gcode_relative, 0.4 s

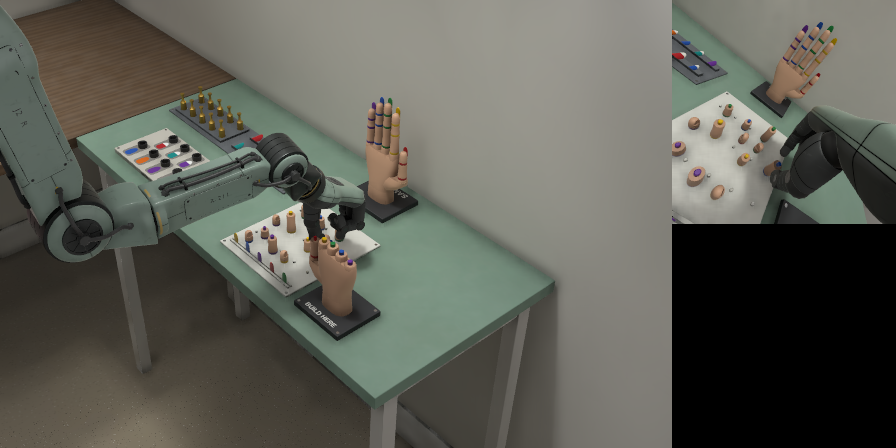R 593 117 57, 0 0 -100, 95 31 0, 14, tips 19 33 148, 20 79 150, 8 52 89, -13 48 79. Base. Camera 74 -1067 1066, 32 73 -60, 91 -41 0

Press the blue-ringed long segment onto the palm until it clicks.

G91 G1 X-0.4 Y0.1 Z-15.5 A0.0 B0.0 C0.0 S13.8
